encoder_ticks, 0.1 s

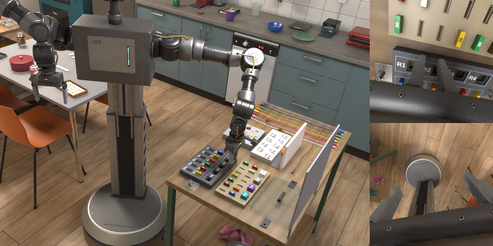R joints 138 26 -125 137 -52 22 -166, 379 -200 355, 0 0 -100, 0 -100 0, 110. L joints 69 89 -108 103 -52 -8 -19, 281 601 54, 0 0 -100, 86 -51 0, 22. Torso joints 897. Base. Camera 1693 430 1169, -83 -4 -55, -9 99 6
3619,2348,623,3605,1452,2296,164,110,2838,3059,817,3217,1459,1954,1828,22,897,0,0,2048

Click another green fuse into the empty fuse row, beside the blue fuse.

3618,2347,622,3604,1452,2296,164,110,2812,3098,812,3136,1497,2015,1726,22,897,0,0,2048
